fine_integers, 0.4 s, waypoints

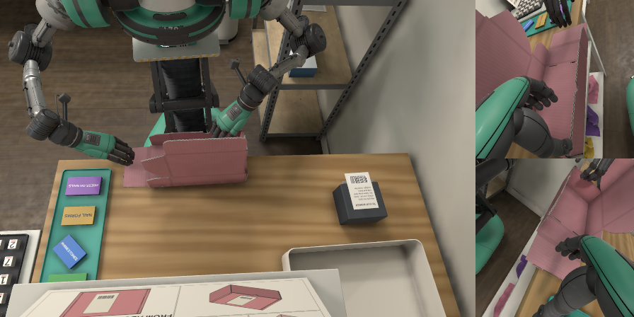R 354 -233 832, 0 0 -100, 11 99 0, 96, tips 15 -13 123, 21 106 124, 4 107 125, -13 107 122, -28 104 102. L 342 130 881, -6 3 -100, -48 88 5, 62, tips 15 -8 125, 21 -85 125, 4 -85 125, -12 -86 122, -28 -88 109. Base. Camera 818 50 1696, -42 11 -90, 15 99 5
35428,-23313,83177,1788,31317,-18,9600,1499,-1271,12284,2080,10611,12366,401,10675,12522,-1271,10690,12184,-2812,10407,10240,34157,12992,88074,7660,-29946,-668,6226,1488,-806,12456,2057,-8521,12524,354,-8543,12494,-1244,-8606,12170,-2773,-8830,10893,0,0,0

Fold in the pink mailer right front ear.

35383,-23349,83251,1792,31319,-11,9600,1480,-1266,12291,2040,10674,12355,397,10755,12551,-1265,10688,12187,-2752,10451,10234,39655,9149,81574,8270,-31540,-699,6267,1476,-812,12449,2054,-8539,12524,356,-8561,12496,-1239,-8560,12166,-2766,-8828,10894,-8,-17,1
